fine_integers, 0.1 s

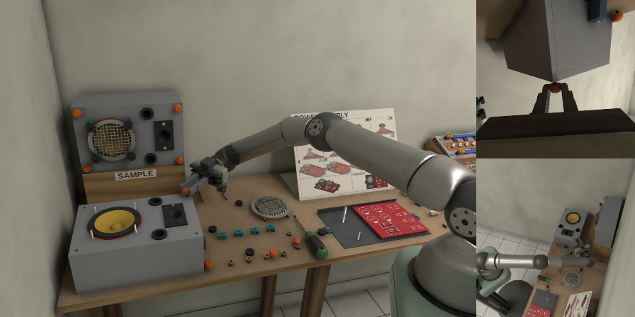R 676 -175 141, 28 95 -11, -96 29 0, 20. Base. Camera 295 597 670, 26 -85 -45, -95 -31 4
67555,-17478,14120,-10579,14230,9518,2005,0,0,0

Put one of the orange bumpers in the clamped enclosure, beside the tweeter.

67575,-17502,13836,-10439,14302,9392,39,-9,-1,0
